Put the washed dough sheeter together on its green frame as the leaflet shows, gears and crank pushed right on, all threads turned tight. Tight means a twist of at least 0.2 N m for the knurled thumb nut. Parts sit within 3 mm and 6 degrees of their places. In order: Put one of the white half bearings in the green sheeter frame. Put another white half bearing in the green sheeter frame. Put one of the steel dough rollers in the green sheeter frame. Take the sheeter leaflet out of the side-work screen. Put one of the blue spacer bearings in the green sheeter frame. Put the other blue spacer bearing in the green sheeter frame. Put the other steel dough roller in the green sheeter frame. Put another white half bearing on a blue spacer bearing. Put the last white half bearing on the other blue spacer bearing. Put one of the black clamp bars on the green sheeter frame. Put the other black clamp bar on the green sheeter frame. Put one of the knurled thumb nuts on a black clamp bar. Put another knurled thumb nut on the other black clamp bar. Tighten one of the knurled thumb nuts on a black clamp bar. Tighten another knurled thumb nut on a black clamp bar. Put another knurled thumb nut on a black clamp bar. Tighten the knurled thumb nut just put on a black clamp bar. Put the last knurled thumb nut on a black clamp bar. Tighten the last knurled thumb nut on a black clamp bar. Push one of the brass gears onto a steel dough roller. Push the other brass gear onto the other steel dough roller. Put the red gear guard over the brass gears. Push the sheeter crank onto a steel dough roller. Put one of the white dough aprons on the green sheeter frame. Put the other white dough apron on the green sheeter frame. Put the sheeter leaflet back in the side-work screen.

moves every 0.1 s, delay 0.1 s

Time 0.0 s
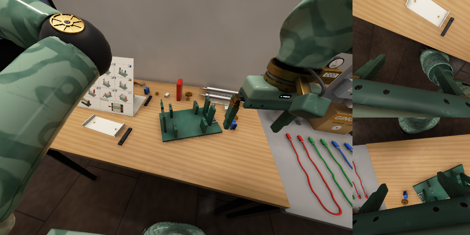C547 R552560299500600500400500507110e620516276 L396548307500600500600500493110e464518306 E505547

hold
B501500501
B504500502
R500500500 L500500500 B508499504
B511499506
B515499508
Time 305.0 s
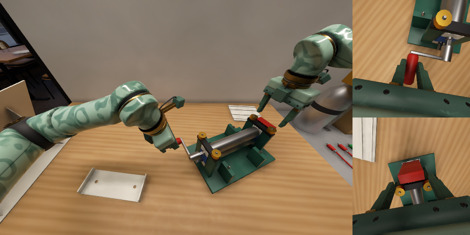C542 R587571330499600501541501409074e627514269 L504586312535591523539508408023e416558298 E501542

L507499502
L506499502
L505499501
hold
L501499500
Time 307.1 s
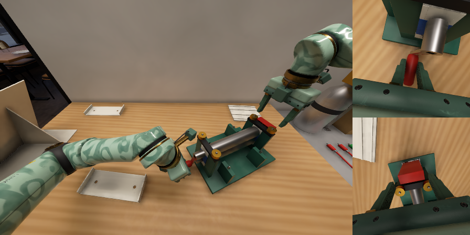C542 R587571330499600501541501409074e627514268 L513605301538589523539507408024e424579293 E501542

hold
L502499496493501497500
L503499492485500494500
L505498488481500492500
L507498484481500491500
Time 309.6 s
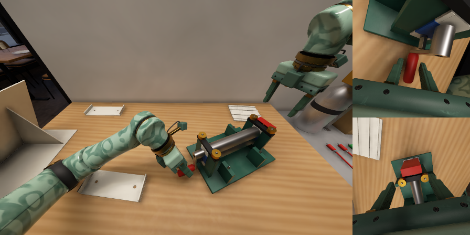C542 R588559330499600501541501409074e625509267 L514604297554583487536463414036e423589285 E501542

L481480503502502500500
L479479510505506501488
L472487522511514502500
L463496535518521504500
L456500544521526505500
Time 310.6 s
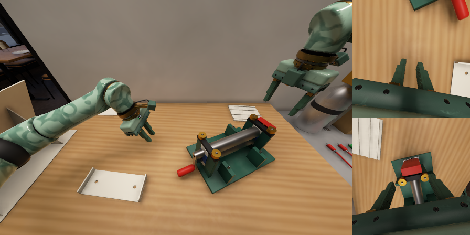C542 R588559330499600501541501409074e625508267 L476597330535594502471513405024e401564288 E501542

L450500551518532512500
L450500550517533513500
L450500550516534514500
L450500551514533515500
L451500551513533516500
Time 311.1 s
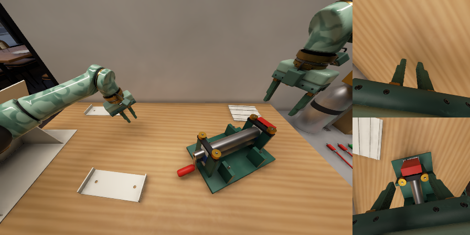C542 R588559330499600501541501409074e625508267 L449597356518597515419523446024e398551289 E501542

L452499550512533517500
L456499545510530516500
L464501537508524514500
L478507525505516510500
L490512515503508506500
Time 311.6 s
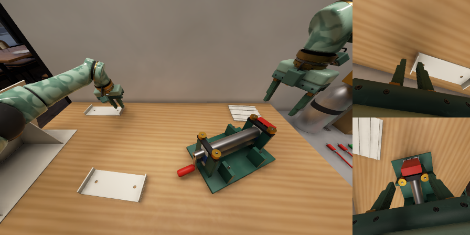C542 R588559330499600501541501409074e625508267 L426597379502597525400503496024e406545295 E501542

L497510507
hold
hold
hold
hold
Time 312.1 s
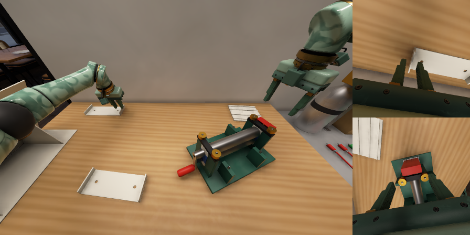C542 R588559330499600501541501409074e625508267 L424600382500596526400500501024e409546297 E501542

hold
hold
L501499500
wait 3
L498505499
L496512499
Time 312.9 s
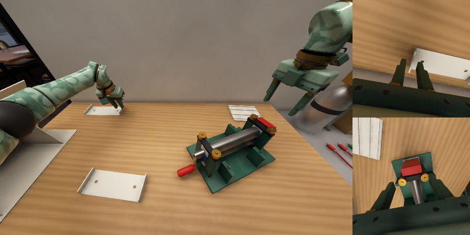C542 R588559330499600501541501409074e625508267 L425600382500596526400500501024e409546297 E501542

L496517501
L498517503
L500515503
L500512503
L500506502
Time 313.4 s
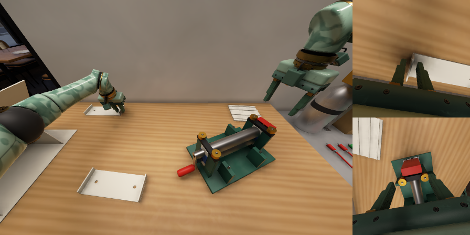C542 R588559330499600501541501409074e625508267 L423609383500597526400500501024e411550297 E501542

hold
hold
L500499499500500500476
hold
hold
hold
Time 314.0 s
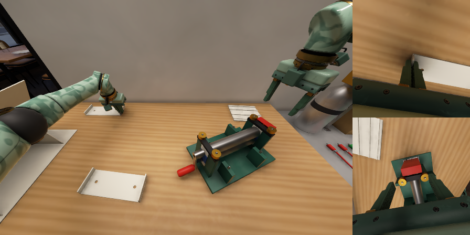C542 R588559330499600501541501409074e625508267 L423610383500597526400500501003e413551298 E501542

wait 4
L499499499
hold
hold
hold
L500489500
L502479499
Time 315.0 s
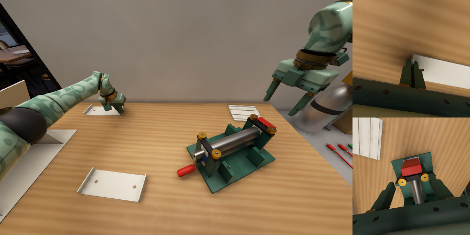C542 R588559330499600500541501409074e625508267 L423610383500597526400500501003e412551298 E501542

L510479494
L521486488
L536487481
L549484474
L556481470499502501500
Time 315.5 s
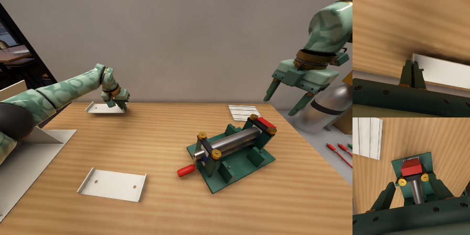C542 R588559330499600500541501409074e625508267 L435601378500596527400500500003e409547296 E501542

L557481469498506501500
L555482470497516503500
L551484471495528505500
L549484472493539507500
L547484473491547507500
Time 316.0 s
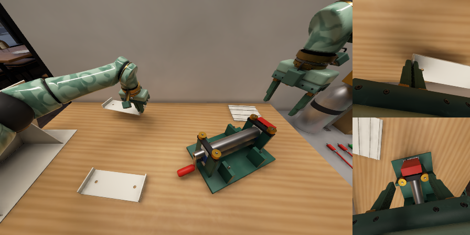C542 R588559330499600500541501409074e625508267 L463592363501598522405495530003e412541298 E501542

L546484474491551506500
L545485474492551504500
L544485474493551502500
L543485475493551501500
L543486475494551499500
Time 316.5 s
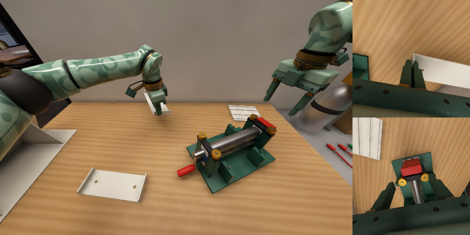C542 R588559330499600500541501409074e625508267 L487584349505600504468498595003e426531303 E501542

L543485475494551497500e532492503
L541485476494551495500
L541486476494551493500
L541486476495550491500
L539486477496547490500
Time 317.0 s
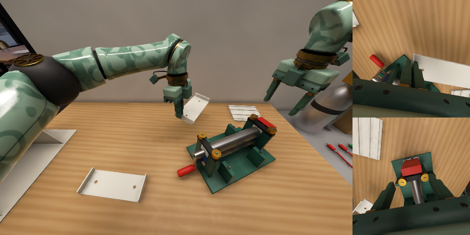C542 R588559330499600500541501409074e625508267 L510577337508599486558507581003e444526304 E501542

L531489481497538491500
L523495485498528493500
L514507488499515496500
L508519489499506498500
L504526489
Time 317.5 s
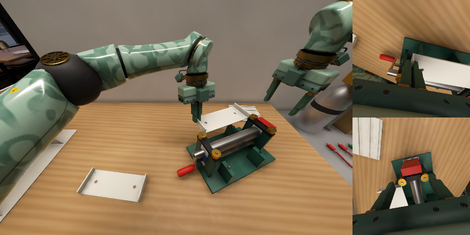C542 R588559330499600501541501409074e624508267 L523576328509597477592501540003e457525303 E501542

L504526489
L504518491
L503508495
hold
hold
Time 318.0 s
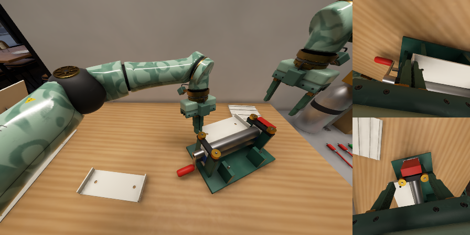C542 R588559330499600500541501409074e624508267 L525585325509597476592501539003e456531304 E501542

L499499500
hold
hold
L499501500501500499500
L499502500
L500503500501500499500
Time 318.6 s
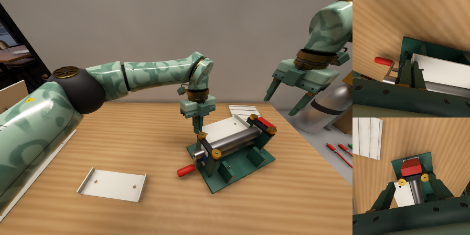C542 R588559330499600501541501409074e625508267 L524586325510597477592500539003e455531304 E501542

L500504500
L500505499
L500505499
L500506500
L500506500
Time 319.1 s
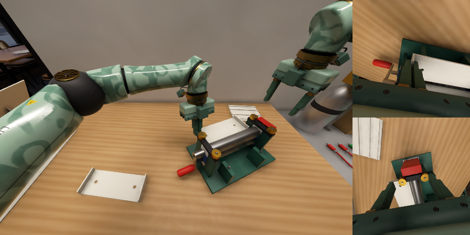C542 R588559330499600501541501409074e625508267 L524588325510597478592500539003e455533305 E501542

L500504500
L500502499
L500501499
hold
L499500500
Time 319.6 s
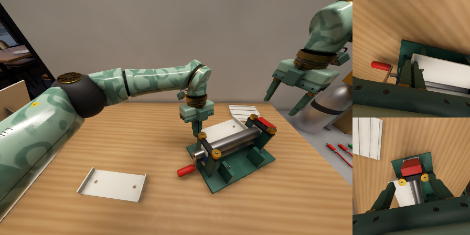C542 R588559330499600501541501409074e625508267 L525590325510597478592499539003e454534305 E501542

hold
L499500500500500500511
hold
hold
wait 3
R498499499500500499460 L500498499
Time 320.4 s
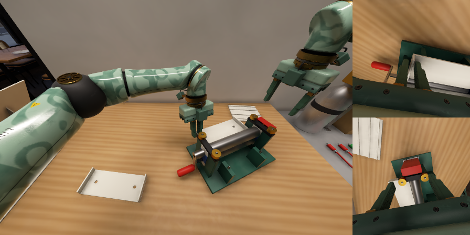C542 R588559330499600501541501409074e625508267 L524591325510597477592499539014e454535305 E501542

R491499496500498499460 L500492499
R481499491500495500460 L499484500501500500500
R464499484500490501480 L492475505502500500500
R449499478500486500500 L482472510504500501500
R440499474500484500500e484490513 L468485519507500503500
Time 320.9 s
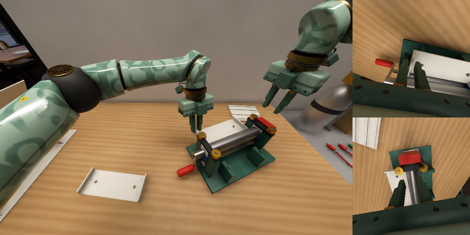C542 R579559327500600500548501412026e623507268 L523585326510597479592499539014e453531304 E501542

R437500473500484500500e479488516 L457502527509500504500
R437500472499483501500e476488518 L451518531510500505500
R437499472499483501500 L451527531511500505500e468511501
R437499472500483501500 L460525525509500504500
R436499472500483501500 L471518518506500503500
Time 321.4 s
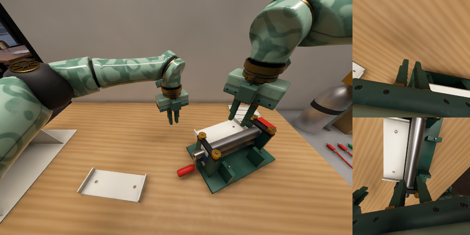C542 R544559311501600501574500433024e611501277 L499589341503600496592499539014e438529304 E501542

R436499473500483501500 L485509509504500502500
R437501472499484501500
R437506472499483501500
R436513472500483501500
R436526473500483501500
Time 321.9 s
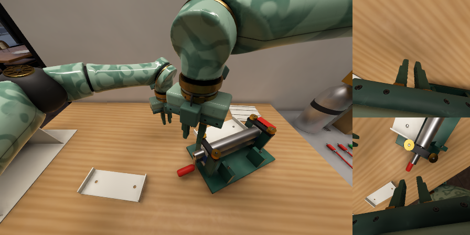C542 R511561296501600500591499459024e586498289 L494593344500600501592499539014e434531304 E501542

R436537473500483501500
R439544473500484501500
R444546475500485502500
R458547481500489502500e451527504
R473546488500493501500e465526503
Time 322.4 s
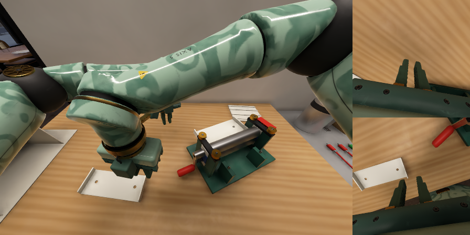C542 R481581282501600500599499486024e552507296 L494592344500600501592499539014e434531304 E501542

R488542495500496501500e480522504 L500500500
R496536498e492520505
R500525500
R500512500
hold
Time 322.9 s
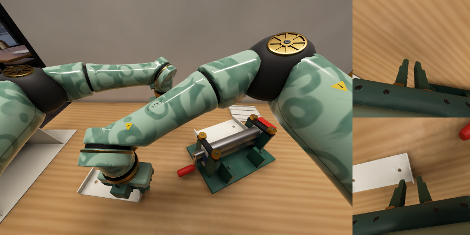C542 R476600280500600500600500490024e541518297 L494593344500600501592499539014e434531304 E501542

hold
R500500500
hold
R500501499
R501507499
R502514498501501500500
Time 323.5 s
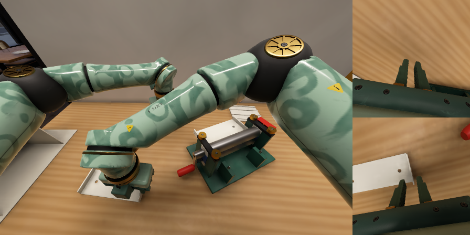C542 R476600280500600500600500490024e541518298 L494593345500600501592499539014e434531304 E501542

R501518498
R500518499
R500515500
R500510500
R501505499
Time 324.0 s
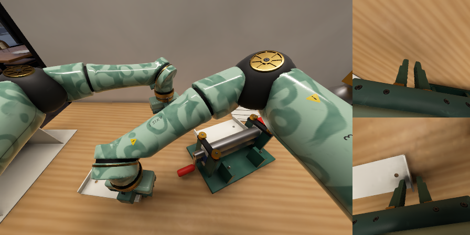C542 R476609279500600501599500489024e539523298 L494593344500600501592499539014e434531304 E501542

hold
hold
R499500500500500500476
hold
hold
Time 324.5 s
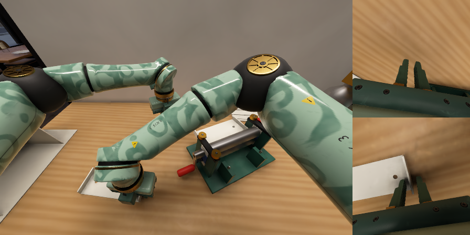C542 R476610279500600501599500489010e539524299 L494593345500600501592499539014e434531304 E501542

hold
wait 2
R501491499
R500482499
R500469500
R500459500
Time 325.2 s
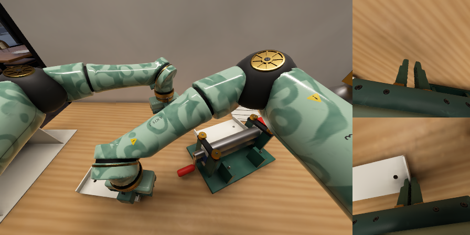C542 R476607279500600501599500489003e540522298 L494593344500600501592499539014e434531304 E501542

R500454500
R501453500
R504453500
R512454502500499500500
R529458505500496500500
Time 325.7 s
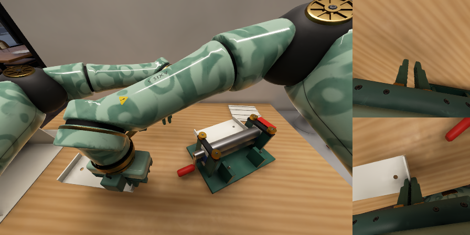C542 R477583280500600501599500490003e545509295 L494593345501600501592499539014e434531304 E501542

R546464508500494500500
R559477510499493500500
R565490512499491500500
R568498512499491499500
R568500511500491499500
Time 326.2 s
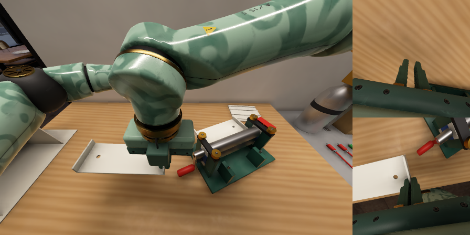C542 R501568285499600500600501501003e573500294 L494593345501600501592499539014e434531304 E501542

R568500511500491499500
R568501512500491499500
R568501512500491499500
R568501511500491499500
R568501511500491499500
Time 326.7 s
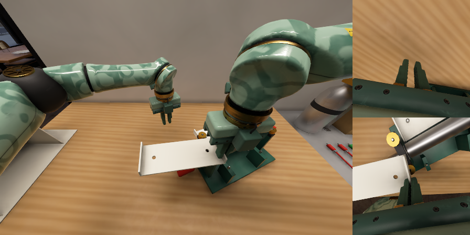C542 R537568292499600500598501518003e609505282 L494593344501600501592499539014e434531304 E501542

R568501512500491499500e546515453 L500499499
R568501512500491498500e539519455
R566500511500492498500e533523458
R561501511500492499500e526527465
R553502510500493499500e520528473
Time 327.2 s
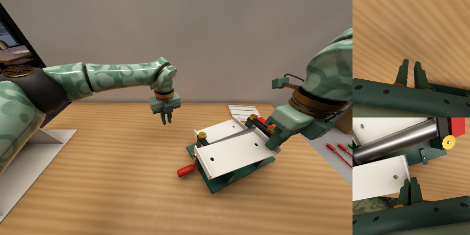C542 R572568299499600500594501534003e633515258 L494593344501600501592499539014e434531304 E501542

R536510506500496498500e512523485
R518517503500498498500
R505522504
R499524507
R496527510
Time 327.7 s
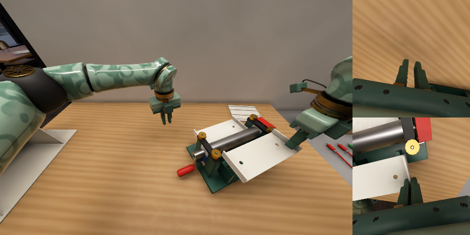C542 R588574303500600500591500541003e639526251 L494593344500600501592499539014e434531304 E501542

R495528511
R496521508
R497511504
hold
hold
